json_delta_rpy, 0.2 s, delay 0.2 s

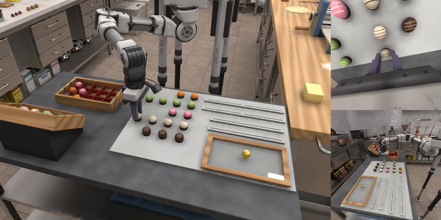R 739 -2 38, -1 -1 -100, 100 9 -1, 28. Base. Camera 1403 371 603, -75 -30 -59, -37 93 0

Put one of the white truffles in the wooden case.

{"arm": {"position": {"x": -11.2, "y": -29.5, "z": 24.0}, "rotation": {"roll": 0.5, "pitch": 0.0, "yaw": -7.8}, "grip": 0.22}}
